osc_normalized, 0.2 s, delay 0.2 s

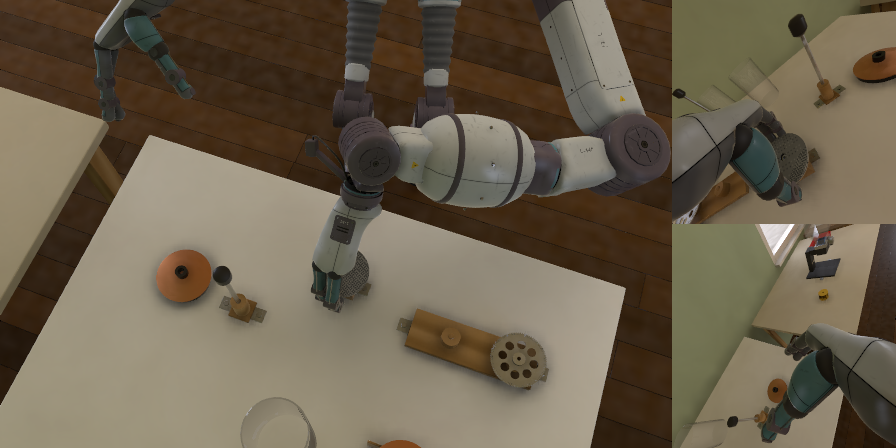R 584 -364 1140, 75 32 -58, 7 -91 -42, 119, tips 21 -14 152, 30 130 154, 6 130 155. L 735 -61 881, 3 7 -100, -96 26 -1, 88, tips 21 -3 153, 30 -112 154, 6 -112 154. Base. Camera 1139 17 2011, -40 -8 -92, -11 99 -4

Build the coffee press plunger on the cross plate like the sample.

[0.000, 0.000, 0.000, 0.000, 0.000, 0.000, -1.00, 0.000, 0.000, 0.000, 0.000, 0.000, 0.000, 0.000, 0.000, 0.000, -0.001, 0.000, -0.023, 0.000, 0.000, 0.000, -0.23, 0.000, 0.000, 0.000, 0.000, 0.000, 0.000, 0.000, 0.000, 0.000, 0.000, 0.000, 0.000]
